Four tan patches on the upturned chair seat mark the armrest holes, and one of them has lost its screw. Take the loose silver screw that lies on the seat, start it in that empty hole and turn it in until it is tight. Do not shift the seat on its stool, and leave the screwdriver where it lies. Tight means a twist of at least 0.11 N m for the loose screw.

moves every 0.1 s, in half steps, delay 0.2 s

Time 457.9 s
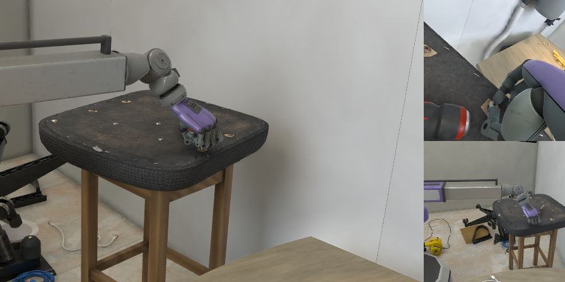C520 R508645623503599514598500479000t518536603i519558603m506534580r492530572l483531565e461594599

R502496499478376493500i499504501l500500504
R503496501479372487500m500501504r499501503
R503496501483372482500m500501503r500501503
R501498502487376480500m500501503l500501502
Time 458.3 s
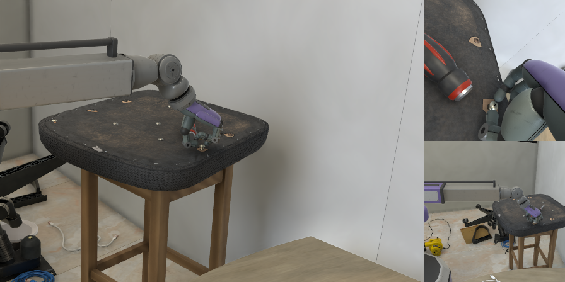C520 R508645622500600499584500554002t518532604i518563604m506534582r491531575l482531567e468593587

R499500503493394483500m500501503l500501502
R501500502497416485500m500501502
R500500500500450493500l500501502
R499500498501478497500
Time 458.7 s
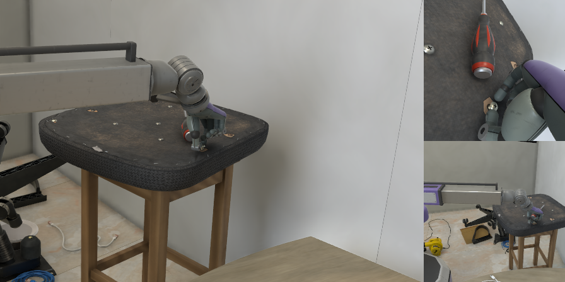C520 R509645623516599496523500597003t518532603i518564605m506535586r492532578l482532569e479594582

hold
hold
hold
R499498498500502500500t499503501i500497500
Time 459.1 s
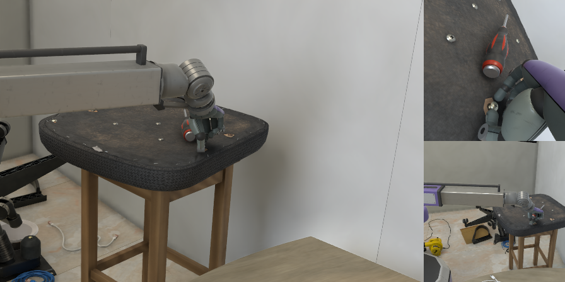C520 R509645623519598499507500600003t518532603i518564605m506536586r492532578l482532570e481594581

Rt500505501i501496500
R497498499500504500500t500504500i501495499
R497500499501506502500t500503500i501495499
R499500498501510502500i500500499
R501500497499514503500t500499499i500498499l501500500
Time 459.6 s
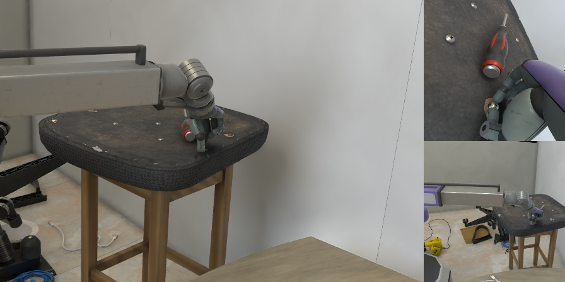C520 R509645623518598498511500599000t518536604i519559604m506536587r492532578l482532570e480594581

R499500498501528504500t500501498i500496498m500499497r500499497l501500498
R499500498503546508500m500499496r500499496l501499497
R499500496507578514500t501503499m500498496r500499496l501499497
R499500496511606519500i501497499m500499496r500499496l501500497
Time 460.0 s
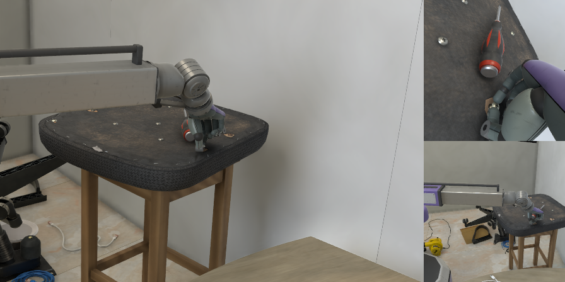C520 R509646623514599496528500596000t517536603i519558603m507535584r492531576l482532569e477594582

R499502496515620519500t501503499r500499496
R498502494519624514500l501500498
R497504495521626510500i500497500m500500499
R497504495522628504500t500501500
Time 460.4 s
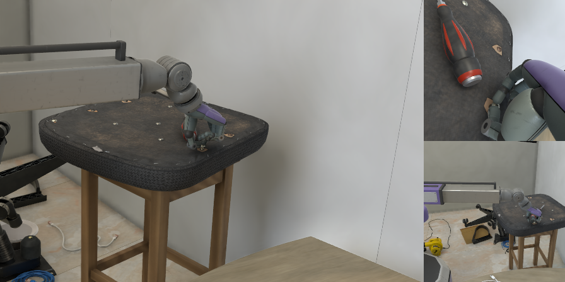C520 R508645623499600501586500551000t518538602i520557602m507534581r492530572l482531565e467594589

R497504495522628500500m500500499
R496504493521618496500
R496504493514580496500
R497504495506538498500
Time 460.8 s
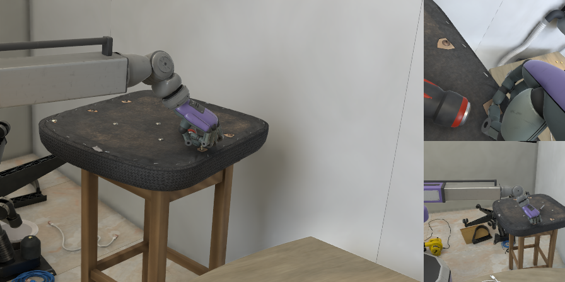C520 R508645623505599516596500471000t519538603i520557603m507534580r492530572l482531564e460595602

hold
R497504495
R497504495500500500500
hold
